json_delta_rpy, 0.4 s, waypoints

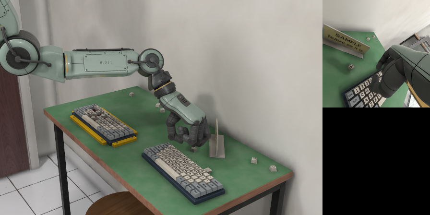R 655 20 55, -5 -6 -100, 87 -49 -2, 11, tips 22 36 128, 23 78 131, 8 53 90, -13 48 80. Base. Camera 506 -1043 650, 6 91 -41, 100 -7 1

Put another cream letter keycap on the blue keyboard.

{"arm": {"position": {"x": 40.3, "y": -47.6, "z": -6.0}, "rotation": {"roll": -1.4, "pitch": -0.1, "yaw": -20.3}, "thumb": {"thumb_x": 0.0, "thumb_y": 0.6, "thumb_z": 0.0}, "index": {"index_x": 0.0, "index_y": 0.1, "index_z": 0.0}, "middle": {"middle_x": -0.1, "middle_y": -0.8, "middle_z": -0.5}, "ring": {"ring_x": 0.0, "ring_y": 0.7, "ring_z": -0.4}}, "base": {"forward": -0.1, "left": 0.0, "turn_left": 0.0}}
